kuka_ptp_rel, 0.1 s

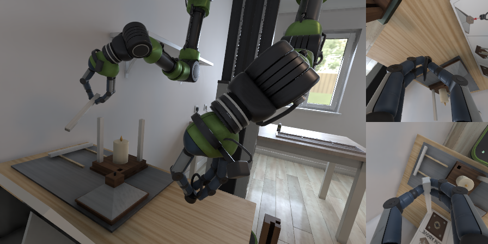R joints 0 2 102 -55 -80 -128, 505 -368 244, -4 -39 -92, -51 80 -32, 7, tips 0 -13 144, 12 11 146, -12 12 146. L joints -7 26 54 43 -60 131, 621 57 129, -17 -23 -96, 69 -72 4, 5, tips 0 10 145, 12 -12 148, -12 -11 147. Torso joints 813. Base. Camera 907 157 314, -88 -42 -20, -45 89 11

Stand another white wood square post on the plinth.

R: PTP_REL {A1 -2.00, A2 1.10, A3 -1.06, A4 -1.49, A5 -0.90, A6 -2.54}
R: GRIP(0.0)
L: GRIP(0.0)
